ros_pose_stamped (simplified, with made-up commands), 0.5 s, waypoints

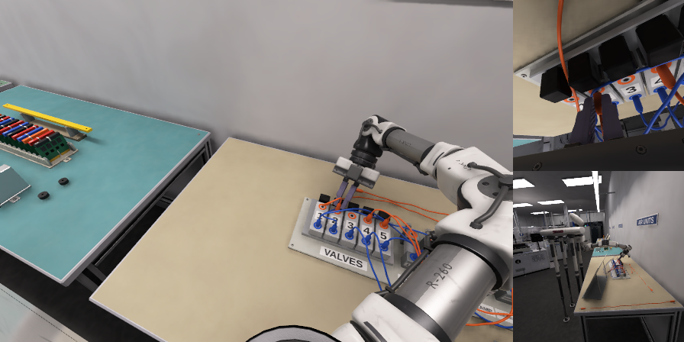R 719 -25 75, -62 16 -77, -25 -97 1, 10. Base. Camera 246 32 592, 67 29 -69, 39 -92 0
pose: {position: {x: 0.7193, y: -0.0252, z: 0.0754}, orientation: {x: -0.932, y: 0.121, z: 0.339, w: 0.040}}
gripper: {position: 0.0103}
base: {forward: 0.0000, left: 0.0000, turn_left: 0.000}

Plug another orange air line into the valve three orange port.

pose: {position: {x: 0.7219, y: -0.0256, z: 0.0822}, orientation: {x: -0.935, y: 0.120, z: 0.332, w: 0.041}}
gripper: {position: 0.0213}
base: {forward: -0.0008, left: -0.0003, turn_left: 0.000}
